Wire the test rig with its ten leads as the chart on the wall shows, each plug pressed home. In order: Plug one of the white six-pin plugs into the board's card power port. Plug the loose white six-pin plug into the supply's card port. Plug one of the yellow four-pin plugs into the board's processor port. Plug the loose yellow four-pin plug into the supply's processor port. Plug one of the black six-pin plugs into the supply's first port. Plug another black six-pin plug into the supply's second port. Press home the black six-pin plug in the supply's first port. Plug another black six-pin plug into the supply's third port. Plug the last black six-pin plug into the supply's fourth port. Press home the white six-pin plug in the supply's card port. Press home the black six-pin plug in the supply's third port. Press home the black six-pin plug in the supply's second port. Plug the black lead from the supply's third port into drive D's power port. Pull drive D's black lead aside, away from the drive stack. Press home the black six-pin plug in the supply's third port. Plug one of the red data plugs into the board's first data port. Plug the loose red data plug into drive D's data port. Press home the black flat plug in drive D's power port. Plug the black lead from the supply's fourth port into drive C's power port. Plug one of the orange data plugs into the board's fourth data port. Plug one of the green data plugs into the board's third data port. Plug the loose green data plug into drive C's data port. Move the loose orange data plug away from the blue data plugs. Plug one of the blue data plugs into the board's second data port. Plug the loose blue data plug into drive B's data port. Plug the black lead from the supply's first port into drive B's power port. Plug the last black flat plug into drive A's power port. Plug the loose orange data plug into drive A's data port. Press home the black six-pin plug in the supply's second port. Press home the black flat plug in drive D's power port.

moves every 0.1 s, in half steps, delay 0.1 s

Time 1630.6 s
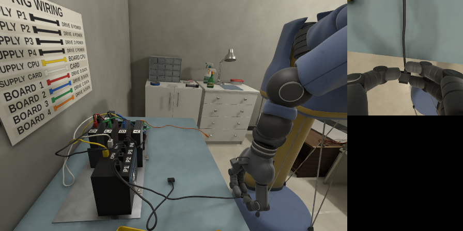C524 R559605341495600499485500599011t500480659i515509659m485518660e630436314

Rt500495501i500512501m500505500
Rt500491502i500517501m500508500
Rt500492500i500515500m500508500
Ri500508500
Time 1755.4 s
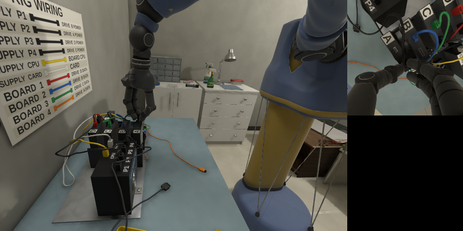C524 R469561390495600505414493550003t500487677i515512678m485513678e567433344

Rt500499499i500500499m500495500
R503498503t500503499i500497499m500500499
Rt500508498i500494498m500498499
Rt500512496i500491496m500495497
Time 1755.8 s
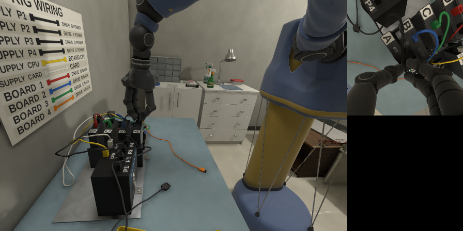C524 R469561390495600505414493550000t500487676i515511678m485508678e567433344

Rt500511495i500490495m500494497
Rt500507497i500492497m500498499
Rt500504498i500494498m500502501
hold
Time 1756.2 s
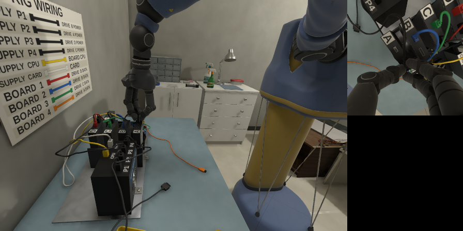C524 R469561390495600505414493550000t500491676i515511678m485505675e567433344

hold
R501494501t500505498i500493497
R501492501t500506498i500492497m500499500
R501490501
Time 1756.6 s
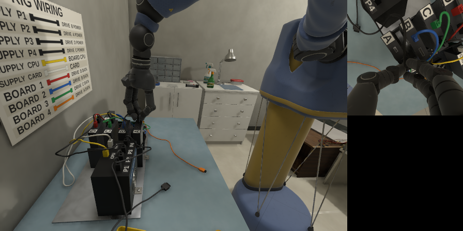C524 R469561390495600505414493550000t500490676i515511679m485507676e567433344

R503488503t500508497i500491497m500498499
R503488503t500509496i500490496m500497498
R503488503t500504498i500494498m500499500
R499480501t500503499i500496499m500501501
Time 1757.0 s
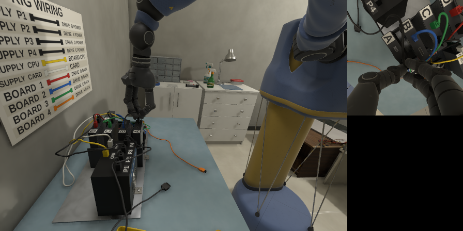C524 R469560390495600505414493550000t500492676i515508678m485506676e567433344

R494474503501500501500
R486476500503500503500i500495498m500499500
R476480495503500506500t500506497i500494497m500498499
R470488495504500507500i500493497m500497499
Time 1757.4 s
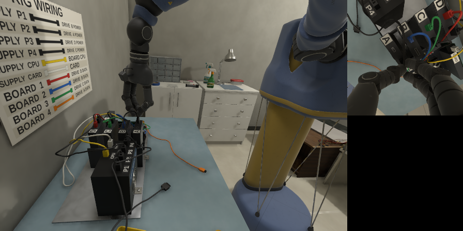C524 R466556390494600506414492550000t500492676i515508678m485507677e568432344

R470496495504502507500t500506497m500497499
R472504497504502507500t500507497i500495498m500496499
R476506498503500506500i500495498
R484506501501500504500t500508497i500494498m500496498
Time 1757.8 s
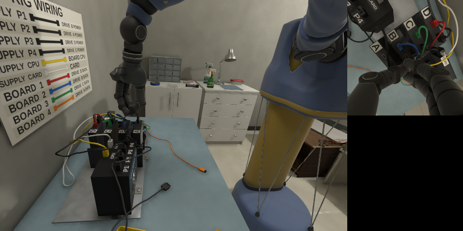C524 R460557389489599510415486550000t500494675i515505677m485506677e567434343

R493506501t500508496i500493497m500495497
R499502501t500509496m500494498
Rt500507497i500494498m500496499
Rt500510495i500492496m500493497
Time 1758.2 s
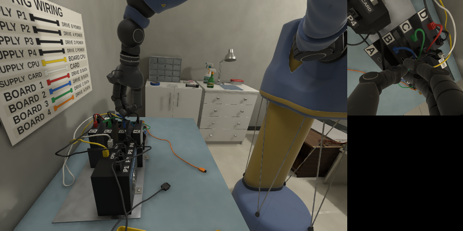C524 R458558388488599510415485550000t500494675i515505677m485506677e566436343

R503498503t500511495i500491496m500492497
Rt500512494i500490495m500492496
Rt500512494m500491496
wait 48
R503486503t500510495i500492496m500493497e490496510
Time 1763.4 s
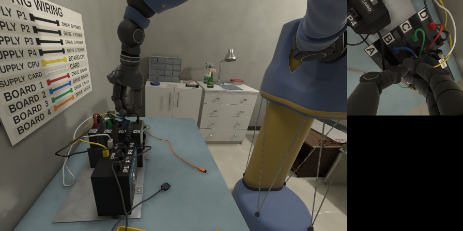C524 R458558389488599510415485550000t500495675i515505677m485505677e566437343

R503474503t500500498i500501499m500502499
R506468506501500499500t500488501i500512501m500512501
R511470506503500497500t500483502i500516501m500515502
R523478509506500494500
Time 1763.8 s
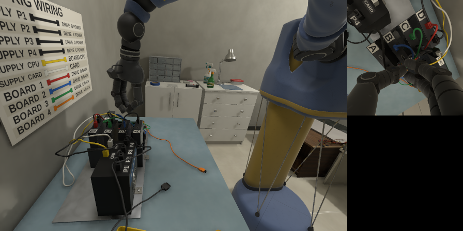C524 R458554389489599511415485550000t500489675i515511677m485511677e567434344

R532484513510498493500
R537490515511498492500
R535494513510500493500
R532502510506500494500m500501500
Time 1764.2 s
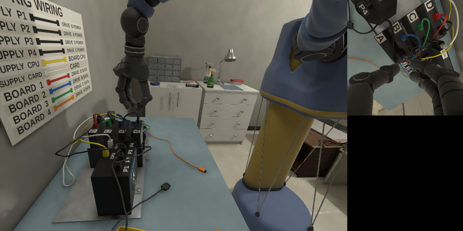C524 R465551391493598517414486549021t500478677i515521678m485520678e571434341

R525506506
R514504503
hold
hold
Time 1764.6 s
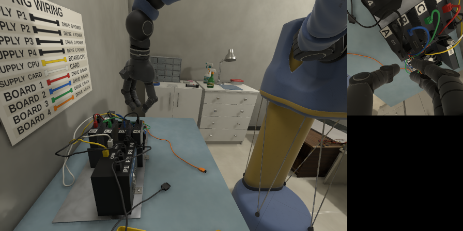C524 R469552392495598519413486548021t500478677i515521678m485521678e573435338

hold
hold
R503514494e487512504
R502532490e484518504
R502534493501500499500
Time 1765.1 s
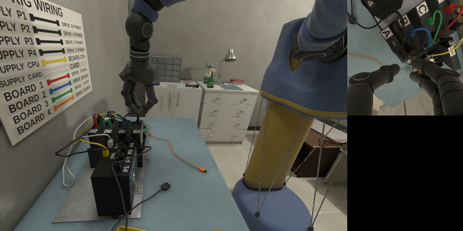C524 R469555391495598519413487548021t500478677i515521678m485521678e573436338

R503524497
R503516497
R504512499
R503506500
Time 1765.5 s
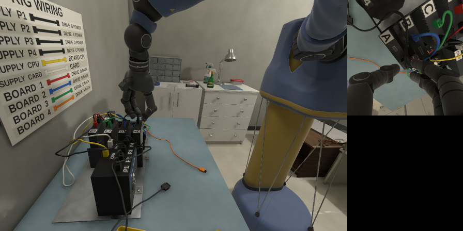C524 R469561390496598519413487548021t500478677i515521678m485521678e572439338

hold
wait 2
Rt500506500i500495500m500494500
hold
Rt500506500i500495500m500494500
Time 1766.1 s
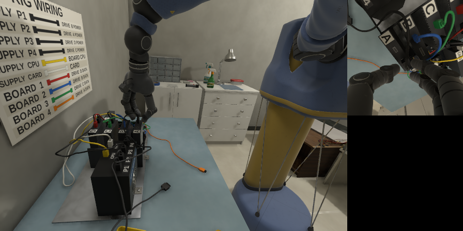C524 R469562390496598519413487548019t500479677i515520678m485520678e572440337

Rt500506500i500495500m500494500
Rt500506500i500495500m500494500
Rt500506500i500495500m500494500
Rt500505500i500495500m500494500
